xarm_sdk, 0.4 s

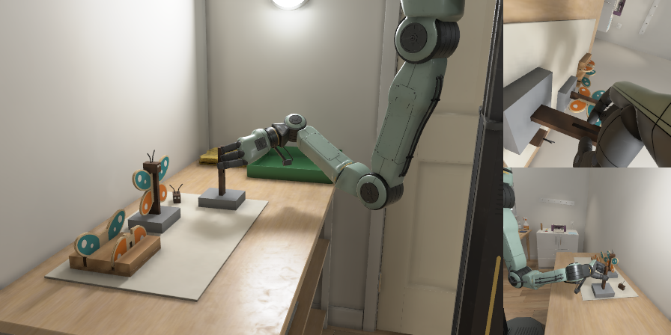R 642 -39 133, 93 11 -36, -11 99 3, 13, tips 22 35 129, 23 79 131, 8 54 75, -14 51 67. Base. Camera 44 1234 521, 35 -90 -27, -93 -36 0
arm.set_servo_cartesian([641.9, -39.2, 132.9, 174.6, 68.8, -178.9])
arm.set_gripper_position(93)
arm.move_thumb(22.1, 34.6, 128.5)
arm.move_index(23.1, 78.6, 130.8)
arm.move_middle(7.9, 54.0, 75.1)
arm.move_ring(-13.6, 51.5, 67.5)
base.move(0.0, 0.0, 0.0)

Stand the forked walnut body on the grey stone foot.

arm.set_servo_cartesian([642.0, -39.2, 123.0, 174.7, 68.8, -178.9])
arm.set_gripper_position(0)
arm.move_thumb(22.5, 40.8, 126.5)
arm.move_index(24.2, 71.5, 128.4)
arm.move_middle(7.9, 53.7, 75.9)
arm.move_ring(-13.5, 51.1, 67.4)
